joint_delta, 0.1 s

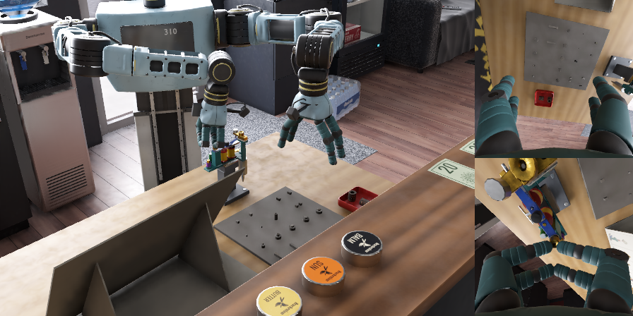R joints 99 -11 -99 81 -81 92 -94, 363 101 974, 1 -20 -98, 100 6 0, 4, tips 19 -9 108, 19 11 108, -19 7 108, -19 -6 108. L joints 100 48 -91 73 -86 98 -111, 559 318 1060, 0 0 -100, -72 -69 0, 112, tips 18 66 131, 19 -66 131, -19 -66 131, -19 66 131. Torso joints 712. Base. Camera 1593 21 1639, -86 11 -49, 14 99 -3

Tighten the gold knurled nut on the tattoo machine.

R488504500472562492846496t500502500i500498499m500499499r500501499 L498499499499500498500500t500500500i500500500m500500500r500499500 T501 B500500500
